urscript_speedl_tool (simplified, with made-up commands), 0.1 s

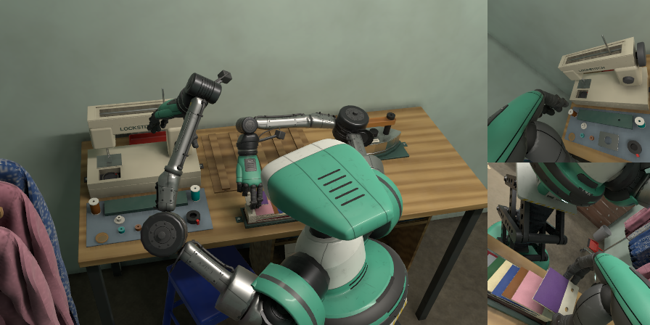R 69 1110 1069, -3 100 -2, 16 -2 -99, 51, tips 15 14 124, 24 80 125, 7 80 125, -10 43 56, -22 41 51. L -139 830 1016, 0 100 0, 80 0 -60, 96, tips 15 12 123, 21 -106 124, 4 -106 125, -13 -107 122, -28 -104 102. Base. Camera 1986, 3 67 74, 100 -4 0

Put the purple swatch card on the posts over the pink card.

right: speedl(in_tool([-0.015, 0.034, 0.000, -0.01, 0.00, -0.14]), a=5)
right: rq_move(158)
right: set_thumb([0.000, 0.000, 0.000])
right: set_index([0.000, 0.000, 0.000])
right: set_middle([0.000, 0.000, 0.000])
right: set_ring([0.000, 0.000, 0.000])
right: set_little([0.000, 0.000, 0.000])
left: speedl(in_tool([0.000, 0.000, 0.000, 0.00, 0.00, 0.00]), a=5)
left: rq_move(0)
left: set_thumb([0.000, 0.000, 0.000])
left: set_index([0.000, 0.000, 0.000])
left: set_middle([0.000, 0.000, 0.000])
left: set_ring([0.000, 0.000, 0.000])
left: set_little([0.000, 0.000, 0.000])
set_base([0.000, 0.000, 0.00])
